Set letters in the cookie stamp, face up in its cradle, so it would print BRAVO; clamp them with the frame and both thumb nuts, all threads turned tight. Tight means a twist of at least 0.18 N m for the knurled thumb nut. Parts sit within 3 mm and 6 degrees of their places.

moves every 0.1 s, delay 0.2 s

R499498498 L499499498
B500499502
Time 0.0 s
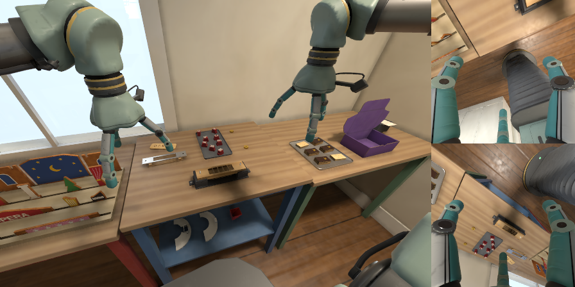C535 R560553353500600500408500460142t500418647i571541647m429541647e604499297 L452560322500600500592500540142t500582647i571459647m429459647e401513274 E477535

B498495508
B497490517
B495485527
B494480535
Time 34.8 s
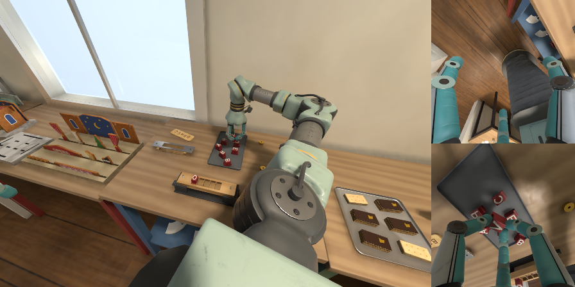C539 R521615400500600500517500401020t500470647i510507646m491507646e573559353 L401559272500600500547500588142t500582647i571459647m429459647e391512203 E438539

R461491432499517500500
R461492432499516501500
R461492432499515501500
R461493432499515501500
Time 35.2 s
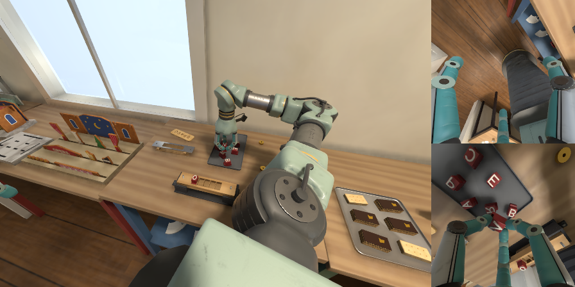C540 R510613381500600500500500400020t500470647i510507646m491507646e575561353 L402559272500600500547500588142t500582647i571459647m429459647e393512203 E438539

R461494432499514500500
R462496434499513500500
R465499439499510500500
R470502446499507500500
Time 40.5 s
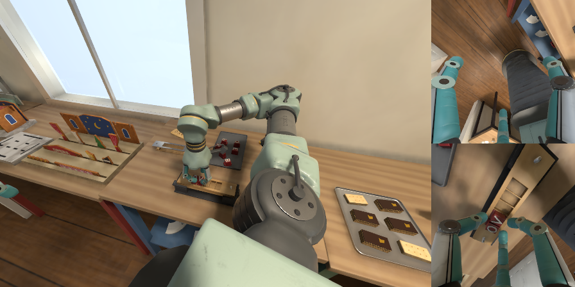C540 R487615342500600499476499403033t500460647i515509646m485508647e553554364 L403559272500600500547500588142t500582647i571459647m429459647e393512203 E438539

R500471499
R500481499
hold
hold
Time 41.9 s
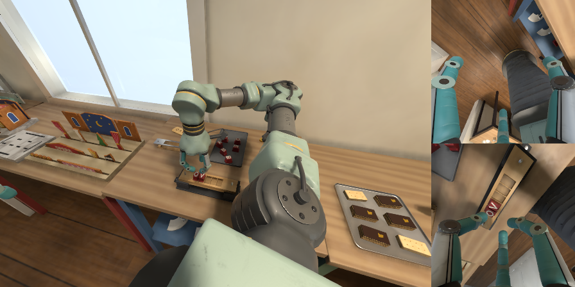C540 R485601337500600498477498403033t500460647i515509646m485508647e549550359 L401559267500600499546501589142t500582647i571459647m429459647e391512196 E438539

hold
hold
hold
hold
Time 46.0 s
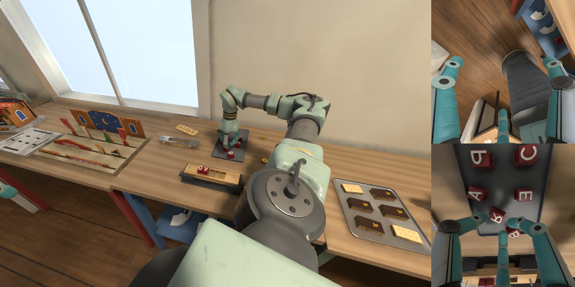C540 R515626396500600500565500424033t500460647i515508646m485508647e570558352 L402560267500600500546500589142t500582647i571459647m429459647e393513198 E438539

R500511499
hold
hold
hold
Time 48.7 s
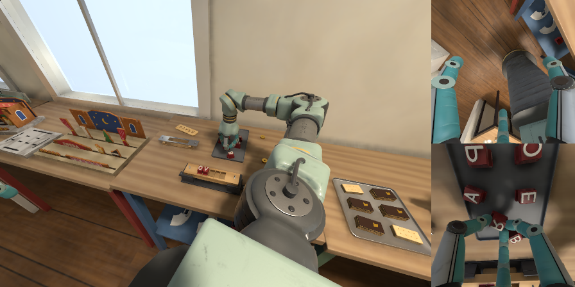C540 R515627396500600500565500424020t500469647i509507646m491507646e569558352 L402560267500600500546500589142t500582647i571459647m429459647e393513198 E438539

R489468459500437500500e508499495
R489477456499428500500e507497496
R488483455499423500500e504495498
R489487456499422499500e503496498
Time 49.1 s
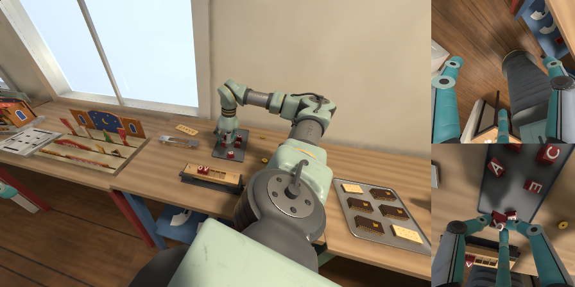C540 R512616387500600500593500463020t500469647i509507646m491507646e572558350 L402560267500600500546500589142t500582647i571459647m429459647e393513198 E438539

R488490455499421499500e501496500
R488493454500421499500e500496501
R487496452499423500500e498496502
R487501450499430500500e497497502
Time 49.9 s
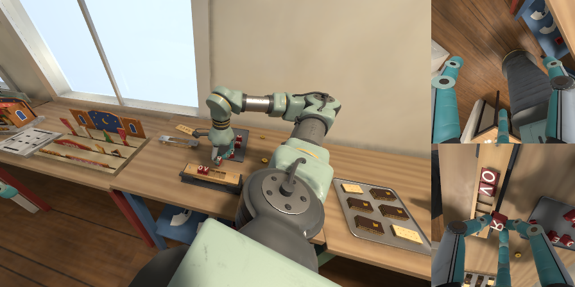C540 R505613360501600500540499592020t500469647i509507646m491507646e574556349 L402560267500600500546500589142t500582647i571459647m429459647e393513198 E438539

hold
hold
hold
hold
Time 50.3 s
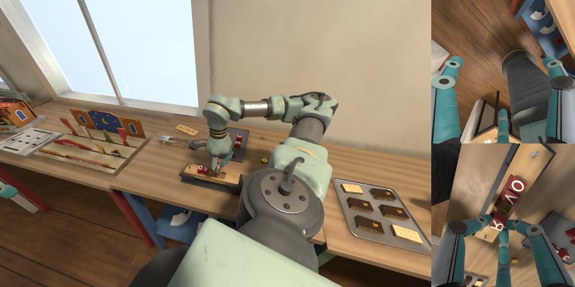C540 R503616353501600501527499596020t500469647i509507646m491507646e573556350 L402560267500600500546500589142t500582647i571459647m429459647e393513198 E438539

hold
R500499499500501500500
R500499499501502499500
R500501498
R500503498
R500505498
R500506499
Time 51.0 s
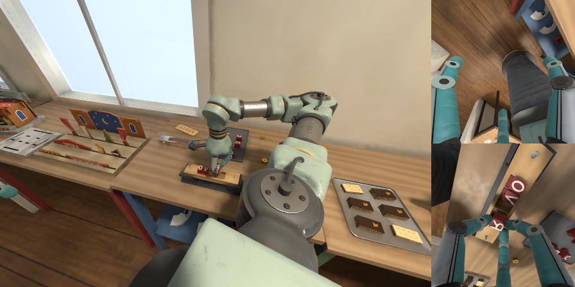C540 R503616353502600501529499596020t500469647i509507646m491507646e572556350 L402560267500600500546500589142t500582647i571459647m429459647e393513198 E438539

R501507499
R501507499
R501506499
R501506499
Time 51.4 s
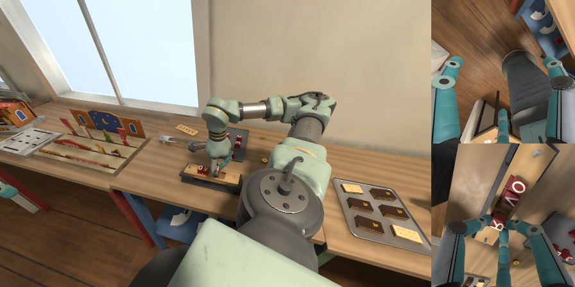C540 R503618353502600501529498596020t500469647i509507646m491507646e572556351 L402560267500600500546500589142t500582647i571459647m429459647e393513198 E438539

R501506498
R500506498
R500504498
hold
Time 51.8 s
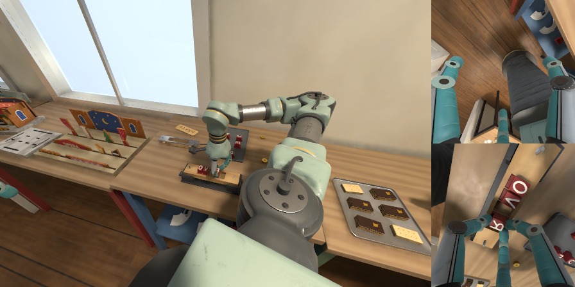C540 R503620353502600501529498596020t500469647i509507646m491507646e572556351 L402560267500600500546500589142t500582647i571459647m429459647e393513198 E438539

hold
hold
Rt500497500i502501500m498501500
Rt500498499
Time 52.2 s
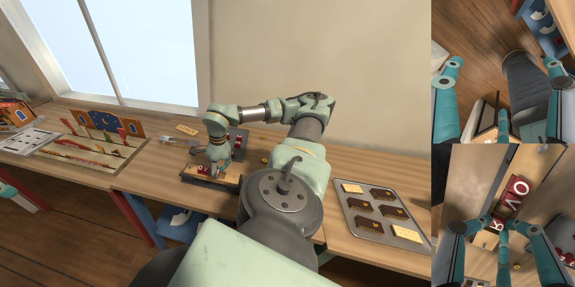C540 R503622353502600501529498596020t500470647i509507646m491507646e572556351 L402560267500600500546500589142t500582647i571459647m429459647e393513198 E438539

Rt500498499
Rt500497500i502500500m498501500
Rt500495501i502501500
Rt500495501m498501500
Rt500496500i502501500m498501500
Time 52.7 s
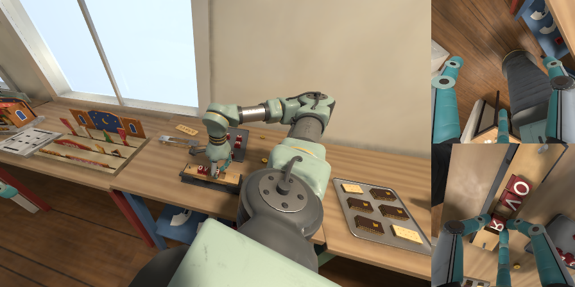C540 R503622353502600501529498596025t500466647i511508646m489508646e572556351 L402560267500600500546500589142t500582647i571459647m429459647e393513198 E438539

Rt500497499i502501500m498501500
Rm498500500
Ri502500501m498499501
hold
hold
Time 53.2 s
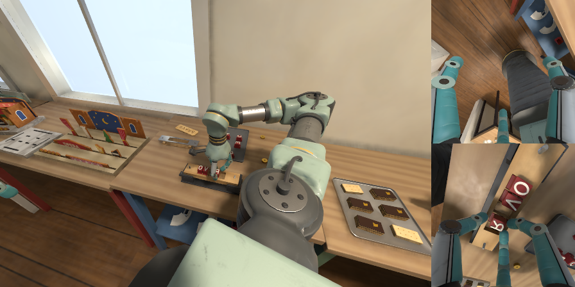C540 R503622353502600501529498596033t500460646i514509646m486509646e572556351 L402560267500600500546500589142t500582647i571459647m429459647e393513198 E438539

R501489499
R502479501500501500500
R508472513500509501500
R516473527500519501500e512500492
R525481543500534501500e516502489
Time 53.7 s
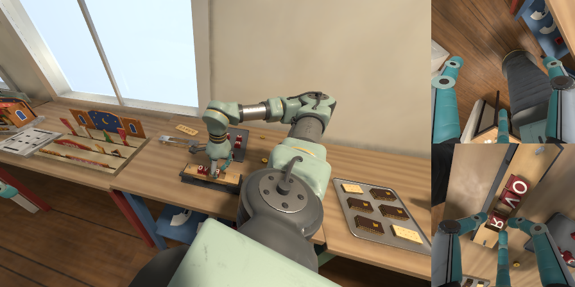C540 R503619353502600501529498596034t500460646i515509647m485509647e572556351 L402560267500600500546500589142t500582647i571459647m429459647e393513198 E438539

R531491553500546501500e515505489 Le500501502
R534503558500555501500e512507490
R534511558500557501500
R531518552500552501500
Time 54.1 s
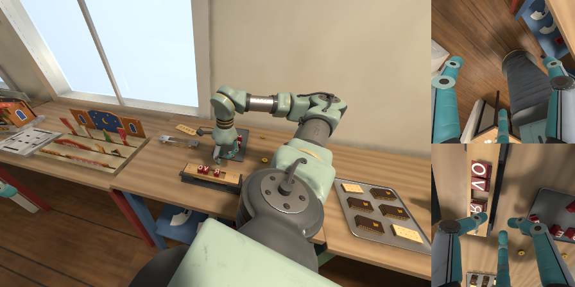C540 R510613366501600500560499580034t500460646i515509647m485509647e576556348 L402559267500600500546500589142t500582647i571459647m429459647e393512198 E438539

R527520544501543501500
R521518534501531500500
R516514525501520500500
R510509515501511500500
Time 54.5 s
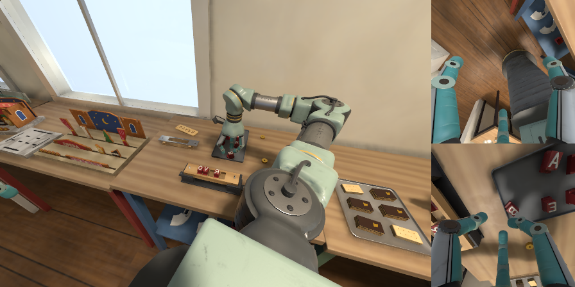C540 R518619382500600499592501538034t500460646i515509647m485509647e579558345 L402560267500600500546500589142t500582647i571459647m429459647e393513198 E438539

hold
R502501502501502500500
hold
hold
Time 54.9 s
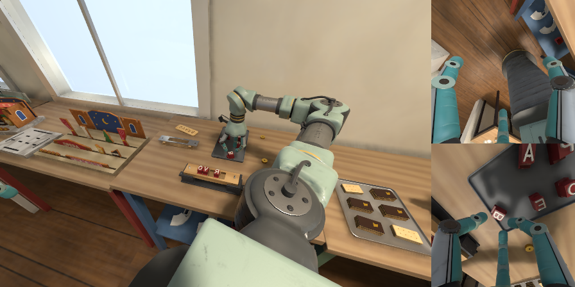C540 R521622387500600500597500526034t500460646i515509647m485509647e579559345 L402560267500600500546500589142t500582647i571459647m429459647e393513198 E438539

hold
R500503499500499500500
R500509499500498500500
R501514499
R501517499500498500500
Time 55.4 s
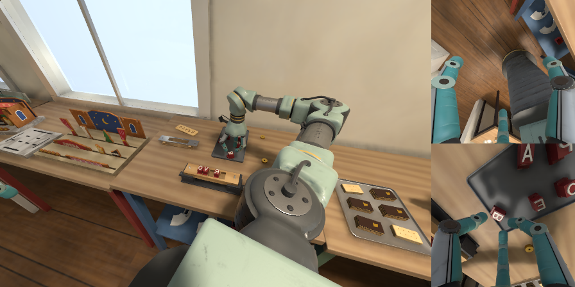C540 R521623387500600500597500526034t500460646i515509647m485509647e579559345 L402560267500600500546500589142t500582647i571459647m429459647e393513198 E438539

R501517499e497504502
R500516498e497505502
R500511499
hold
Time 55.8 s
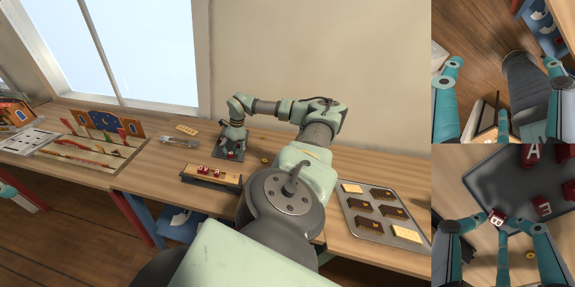C540 R522628387500600500596500528034t500460646i515509647m485509647e578559346 L402560267500600500546500589142t500582647i571459647m429459647e393513198 E438539

hold
hold
hold
Rt500503500i498499500m502499500
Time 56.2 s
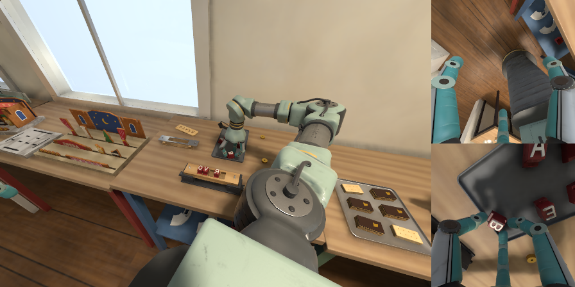C540 R522631387500600500596500528032t500462646i514509647m486508647e578560346 L402560267500600500546500589142t500582647i571459647m429459647e393513198 E438539

Rt500502501
Ri498498500m503498500
Rt500502501i498498499m503498499
Rt500503500i497498499m503498499
Rt500504500m503498498
Rt500504500i497499500m503498499
Rt500504500i497499499m503498499
Rt500504500i497498499
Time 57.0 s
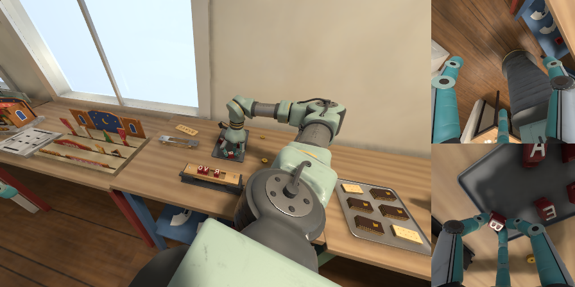C540 R522631387500600500596500528023t500466647i511506646m490506646e578560346 L402560267500600500546500589142t500582647i571459647m429459647e393513198 E438539

Rt500505500i497498499m503498499
Rt500505499i497497499
Rt500507498i497497498m503497498
Rm503496498
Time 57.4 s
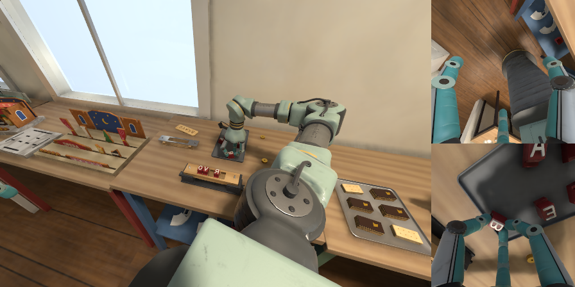C540 R522631387500600500596500528020t500468648i509506646m492506646e578560346 L402560267500600500546500589142t500582647i571459647m429459647e393513198 E438539

hold
R500497498t500507498m502495498
R500488498
R500476497500502500500
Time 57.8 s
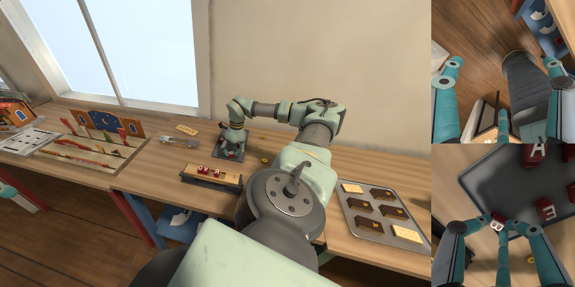C540 R522631387500600500596500528018t500468648i508506645m492505645e578560346 L402560267500600500546500589142t500582647i571459647m429459647e393513198 E438539

R497464490500513500500
R494456480500528500500
R489460469500546500500e503502497
R486468461500561500500e503506497
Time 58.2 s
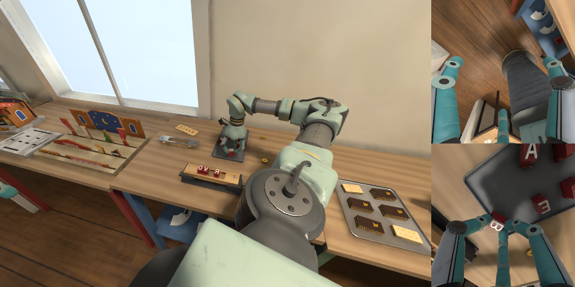C540 R521625386500600500597500522018t500469648i508506645m492505645e579559345 L402560267500600500546500589142t500582647i571459647m429459647e393513198 E438539

R485477458500571500500e501512498
R485483458500576500500e498513500
R485487458499577500500
R485490458499577500500
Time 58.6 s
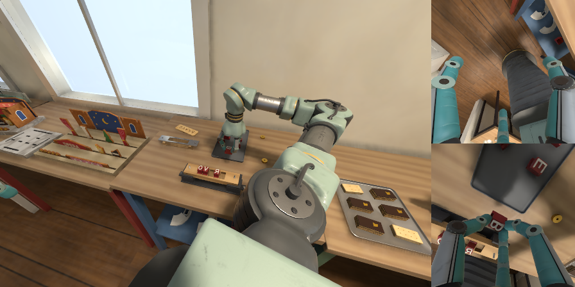C540 R517615376500600500593500463018t500468648i508506645m492505645e580560344 L402560267500600500546500589142t500582647i571459647m429459647e393513198 E438539

R485493456499577500500e493512504
R484495455499575500500e492514505
R484498453500568500500
R483501452500558500500
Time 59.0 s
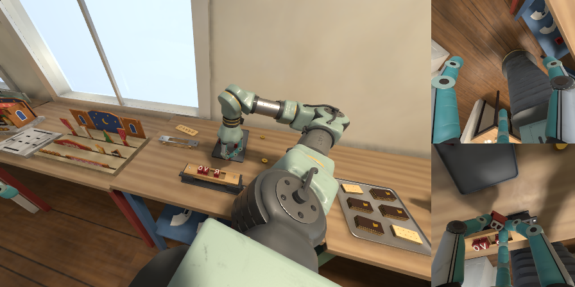C539 R514611367500600500537500407018t500469648i508506645m492505645e582563347 L403559271500600500547500588142t500582647i571459647m429459647e393512202 E438539

R485503457500540500500
R488503465
R493502477499510501500
hold
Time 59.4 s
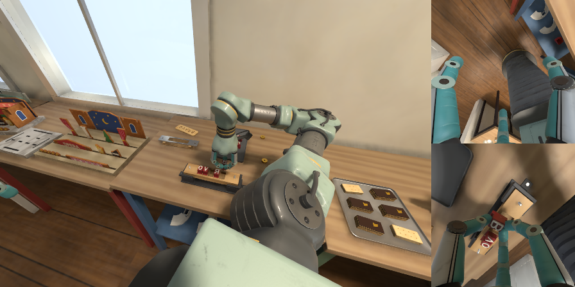C540 R508613350500600501481501402018t500469648i508506645m492505645e577567346 L402560267500600500546500589142t500582647i571459647m429459647e393513198 E438539

hold
R500499497
hold
hold
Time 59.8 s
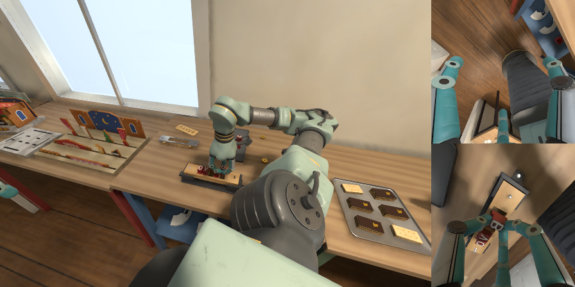C540 R506614346499600500476500403018t500469648i508506645m492505645e576568347 L402560267500600500546500589142t500582647i571459647m429459647e393513198 E438539

hold
R501500499
R501502499501500501500
R501504499
R501505499
R501506498
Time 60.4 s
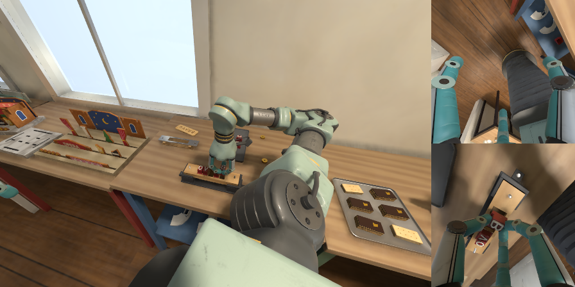C540 R506614345499600500476500403018t500469648i508506645m492505645e576568347 L402560267500600500546500589142t500582647i571459647m429459647e393513198 E438539

R500506498
R500507498
R500506499
R501506499
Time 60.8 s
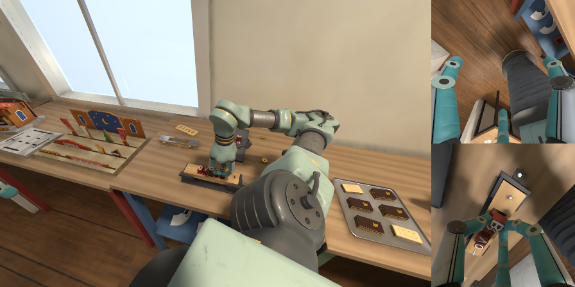C540 R506617345498600500476500403018t500469648i508506645m492505645e577568346 L402560267500600500546500589142t500582647i571459647m429459647e393513198 E438539

R501506499e498503500
R501506499e498503500
R500506499e499504500
R500506499
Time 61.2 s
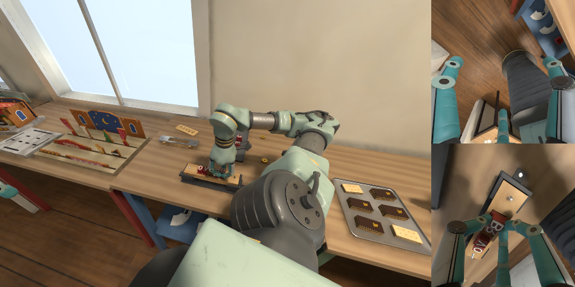C540 R506619345498600500476500403018t500469648i508506645m492505645e577569346 L402560267500600500546500589142t500582647i571459647m429459647e393513198 E438539

R500506498
R501504498
R501502498
hold
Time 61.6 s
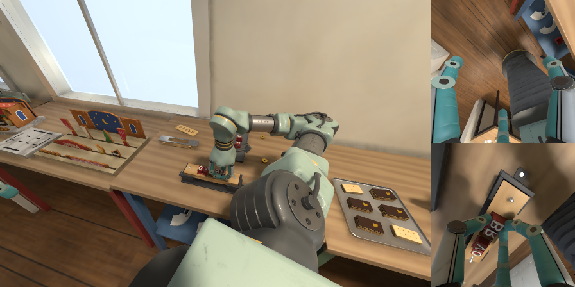C539 R508620349498600500475500403018t500468648i508506645m492505645e579569349 L403559271500600500547500588142t500582647i571459647m429459647e394512203 E438539

hold
hold
Rt500497500i502501500m498501500
Rt500498499
Rt500498499
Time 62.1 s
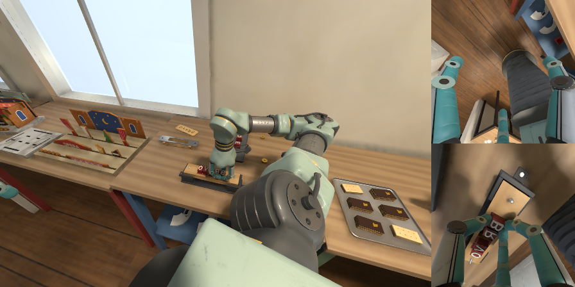C539 R508621349498600500475500403018t500468648i508506645m492505645e579569349 L403559271500600500547500588142t500582647i571459647m429459647e394512203 E438539

Rt500498499i502501500m498501500
Rt500496500
Rt500495500i502501500m498501500
Rt500495500i503501500m498501500
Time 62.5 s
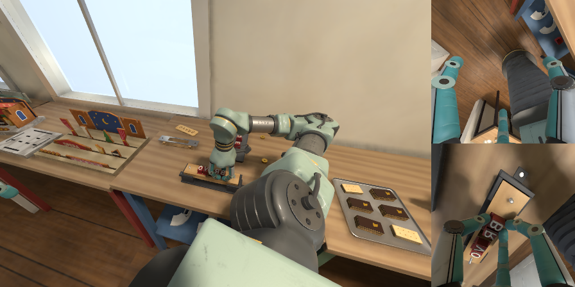C539 R508621349498600500475500403023t500465647i510507645m490506645e579569349 L403559271500600500547500588142t500582647i571459647m429459647e394512203 E438539

Rt500497500i503501501m497501501
Rt500499500i503501501m497502501
hold
Rt500501500i502500501
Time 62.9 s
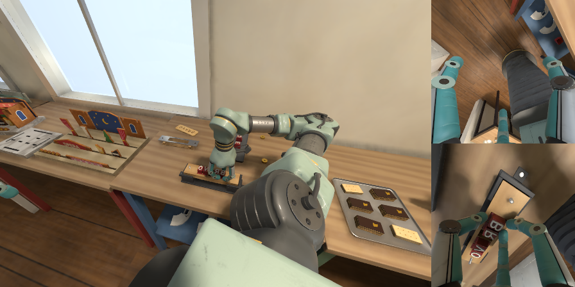C539 R508621349498600500475500403031t500460647i513508646m487508646e579569349 L403559271500600500547500588142t500582647i571459647m429459647e394512203 E438539

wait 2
R500488499
R501478502500498500500
R502472517500493500500
R503473535500487499500
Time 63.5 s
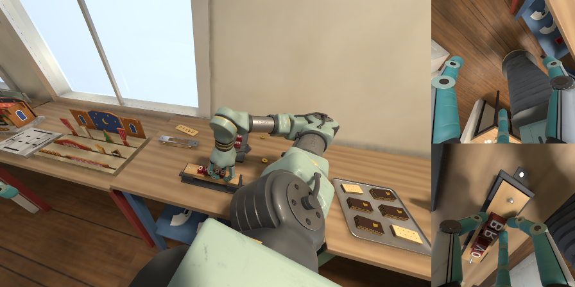C539 R508620349498600500475500403033t500461647i515508647m486509646e579569349 L403559271500600500547500588142t500582647i571459647m429459647e394512203 E438539

R504481553500479499500e495489506
R505489565500472499500
R506496572501465500500
R506500574501461500500
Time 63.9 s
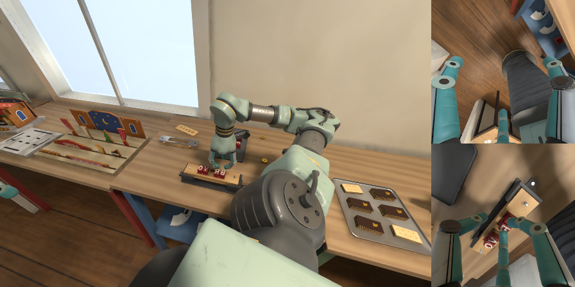C539 R508613359499600500489500401033t500461647i515508647m486509646e578566350 L403559272500600500547500588142t500582647i571459647m429459647e394512203 E438539

R507503574501458500500
R506507574501457499500
R506512573502458499500
R506516571502461499500
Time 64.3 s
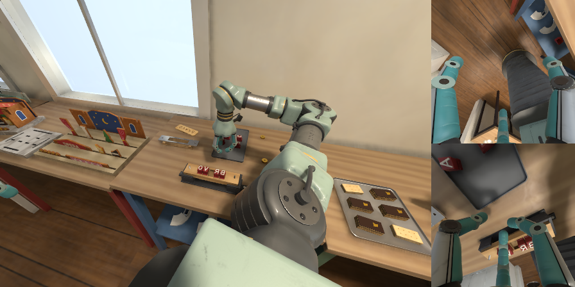C540 R508614378499600499528499404033t500461647i515508647m486509646e574563349 L402560267500600500546500589142t500582647i571459647m429459647e393513198 E438539

R506517565502467500500
R506516557501473500500
R504512545501481500500
R503509533501487500500
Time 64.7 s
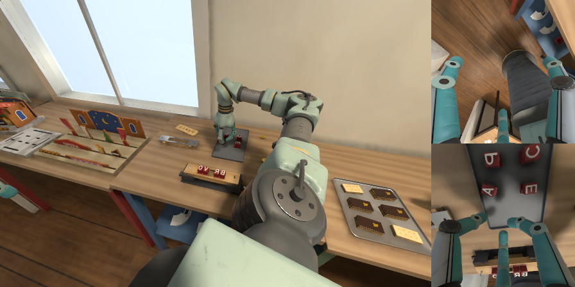C540 R510619400500600499563499422033t500461647i515508647m486509646e566558354 L402560267500600500546500589142t500582647i571459647m429459647e393513198 E438539

R502504520
hold
hold
R501498499501499500500
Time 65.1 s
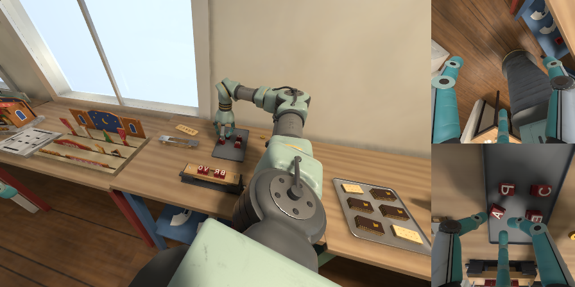C540 R511622410500600499574499432033t500461647i515508647m486509646e558556358 L402560267500600500546500589142t500582647i571459647m429459647e393513198 E438539

hold
hold
R500504499
R500510499
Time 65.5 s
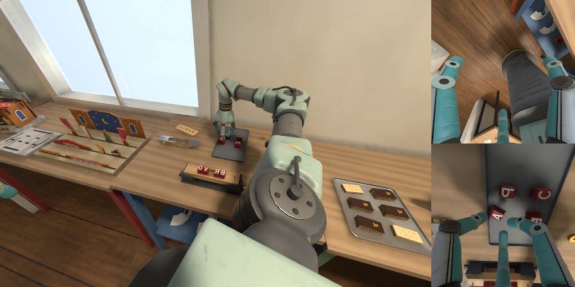C540 R511622411500600500574500433033t500461647i515508647m486509646e558556358 L402560267500600500546500589142t500582647i571459647m429459647e393513198 E438539

R500515499
R500517499
R501517498
R501515498
